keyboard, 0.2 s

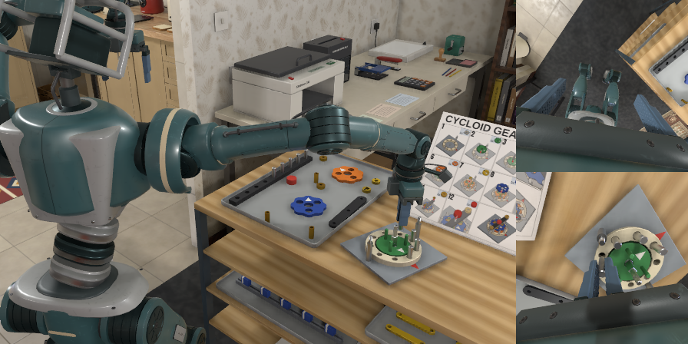R 355 709 1063, 0 100 -1, 2 -1 -100, 11. L -359 408 1310, 0 100 0, 98 0 -19, 110. Base. Camera 780, -1 47 88, 100 1 0

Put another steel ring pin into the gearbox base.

R> f14 x11
